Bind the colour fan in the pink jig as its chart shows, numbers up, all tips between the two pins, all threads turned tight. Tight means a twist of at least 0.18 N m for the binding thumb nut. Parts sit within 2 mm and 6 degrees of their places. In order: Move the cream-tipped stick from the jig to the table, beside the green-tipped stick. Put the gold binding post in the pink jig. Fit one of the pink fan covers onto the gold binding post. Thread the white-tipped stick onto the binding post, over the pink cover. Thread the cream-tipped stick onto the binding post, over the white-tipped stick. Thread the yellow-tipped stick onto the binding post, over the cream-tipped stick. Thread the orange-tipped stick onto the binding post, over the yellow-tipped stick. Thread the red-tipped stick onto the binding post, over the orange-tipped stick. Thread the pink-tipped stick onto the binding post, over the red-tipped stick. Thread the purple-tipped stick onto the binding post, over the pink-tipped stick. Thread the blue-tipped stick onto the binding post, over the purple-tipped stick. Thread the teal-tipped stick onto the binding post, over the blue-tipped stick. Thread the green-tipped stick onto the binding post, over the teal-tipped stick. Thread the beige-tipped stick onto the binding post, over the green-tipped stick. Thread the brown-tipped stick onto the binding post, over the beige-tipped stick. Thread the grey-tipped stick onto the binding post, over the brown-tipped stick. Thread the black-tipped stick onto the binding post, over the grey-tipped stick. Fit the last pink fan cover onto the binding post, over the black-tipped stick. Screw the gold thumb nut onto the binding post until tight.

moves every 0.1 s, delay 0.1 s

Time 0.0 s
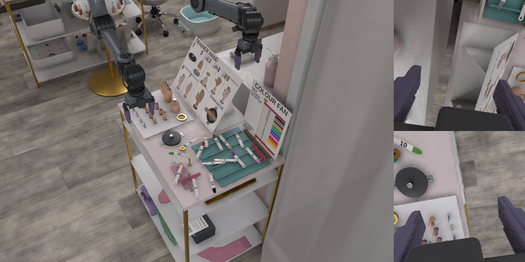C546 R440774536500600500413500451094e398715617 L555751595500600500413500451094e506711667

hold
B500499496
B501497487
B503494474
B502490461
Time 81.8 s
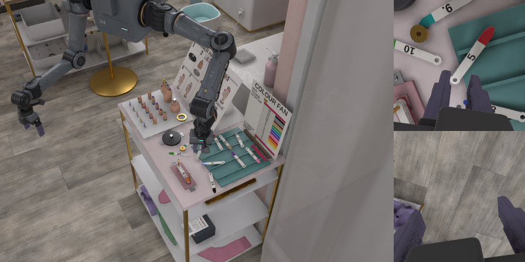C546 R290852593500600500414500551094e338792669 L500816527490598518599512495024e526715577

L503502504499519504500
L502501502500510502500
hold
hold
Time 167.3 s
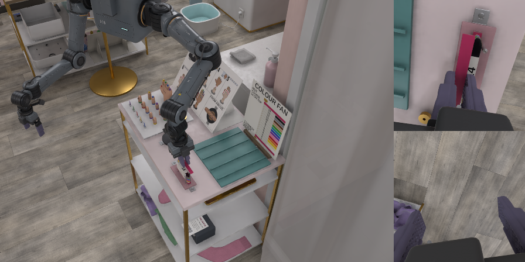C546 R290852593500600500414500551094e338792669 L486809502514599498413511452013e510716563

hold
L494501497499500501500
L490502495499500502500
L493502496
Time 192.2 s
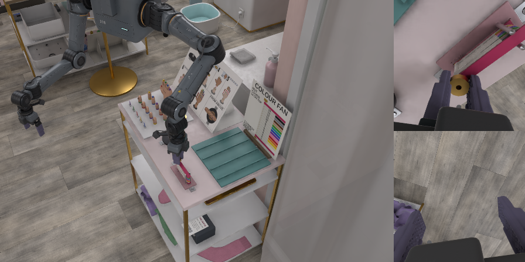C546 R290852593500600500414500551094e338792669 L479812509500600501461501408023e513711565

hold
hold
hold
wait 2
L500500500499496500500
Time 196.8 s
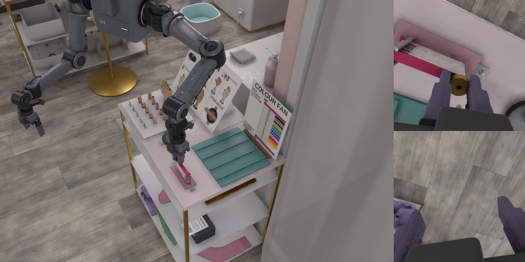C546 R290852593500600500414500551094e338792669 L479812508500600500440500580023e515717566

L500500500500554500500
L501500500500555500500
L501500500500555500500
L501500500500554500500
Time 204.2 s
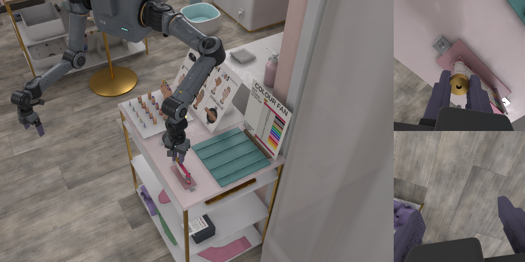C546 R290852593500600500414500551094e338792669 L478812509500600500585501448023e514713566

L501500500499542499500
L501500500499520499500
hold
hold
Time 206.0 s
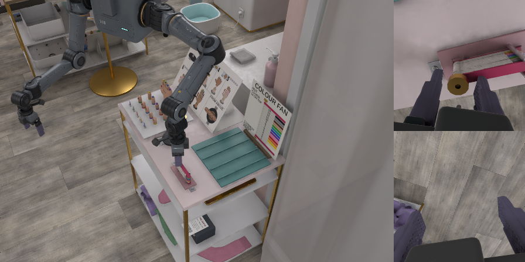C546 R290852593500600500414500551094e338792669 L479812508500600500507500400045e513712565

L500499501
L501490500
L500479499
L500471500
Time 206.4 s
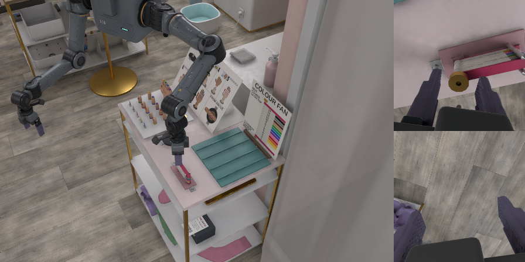C546 R290852593500600500414500551094e338792669 L479809508500600500506500400045e514711565

L500467500
L500472500
L500480500
L499490500
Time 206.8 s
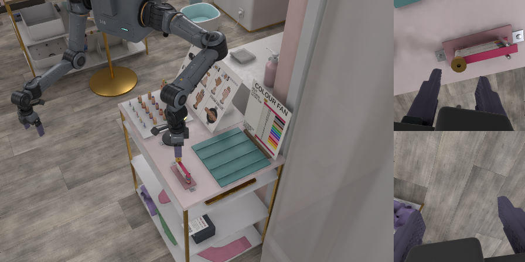C546 R290852593500600500414500551094e338792669 L479796508500600500506500400045e516709568

hold
hold
hold
hold
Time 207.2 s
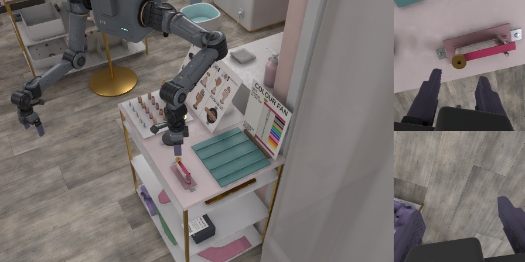C546 R290852593500600500414500551094e338792669 L478795508500600500506500400045e516708568

hold
hold
hold
hold
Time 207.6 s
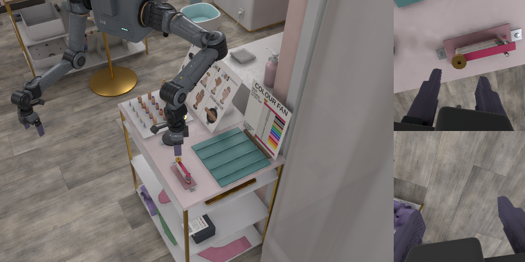C546 R290852593500600500414500551094e338792669 L479795508500600500506500400045e516708568

hold
hold
hold
hold
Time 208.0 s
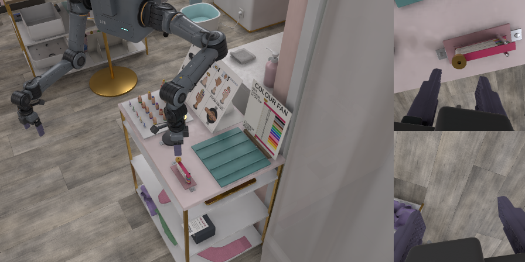C546 R290852593500600500414500551094e338792669 L479795508500600500506500400045e516708568

done
